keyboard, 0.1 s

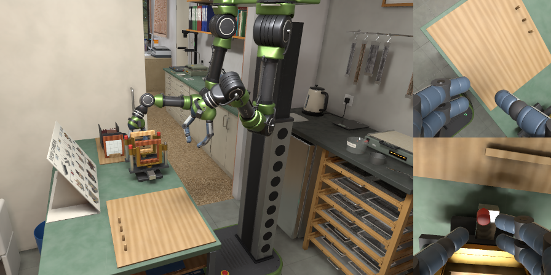R -335 630 1415, 8 99 -10, 81 -1 59, 27, tips 0 -22 146, 12 22 147, -12 21 147. L -25 407 958, -23 97 -11, -93 -19 31, 25, tips 0 22 145, 12 -21 147, -12 -21 147. Base. Camera 1605, 2 38 93, 100 -4 0

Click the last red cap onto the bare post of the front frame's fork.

-
